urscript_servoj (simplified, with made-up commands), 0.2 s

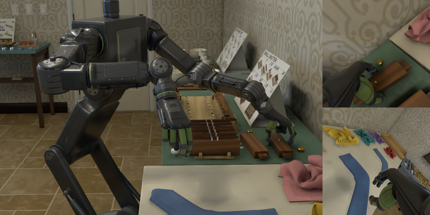R joints 75 64 -75 100 -133 83 -103, 537 -400 155, 0 0 -100, 77 -64 0, 32, tips 15 24 124, 24 70 125, 6 70 125, -10 40 67, -21 39 59. L joints 55 1 -40 45 1 -73 62, 675 128 9, -1 0 -100, -86 -51 1, 56, tips 15 -11 125, 24 -82 125, 6 -83 126, -10 -40 66, -21 -39 60. Torso joints 436. Base. Camera 1007 -1282 588, -49 82 -30, 86 51 -2
right: servoj([1.3003, 1.1119, -1.3145, 1.7446, -2.3168, 1.4416, -1.7992])
right: rq_move(171)
right: set_thumb([0.015, 0.024, 0.124])
right: set_index([0.024, 0.070, 0.125])
right: set_middle([0.006, 0.070, 0.125])
right: set_ring([-0.010, 0.040, 0.067])
right: set_little([-0.021, 0.039, 0.059])
left: servoj([0.9608, 0.0175, -0.7038, 0.7896, 0.0174, -1.2682, 1.0735])
left: rq_move(105)
left: set_thumb([0.015, -0.011, 0.125])
left: set_index([0.024, -0.082, 0.125])
left: set_middle([0.006, -0.083, 0.126])
left: set_ring([-0.010, -0.040, 0.066])
left: set_little([-0.021, -0.039, 0.060])
set_torso([0.436])
set_base([0.000, 0.000, 0.0000])

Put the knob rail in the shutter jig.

right: rq_move(170)
left: rq_move(138)
left: set_thumb([0.015, -0.018, 0.125])
left: set_index([0.024, -0.076, 0.125])
left: set_middle([0.006, -0.077, 0.126])
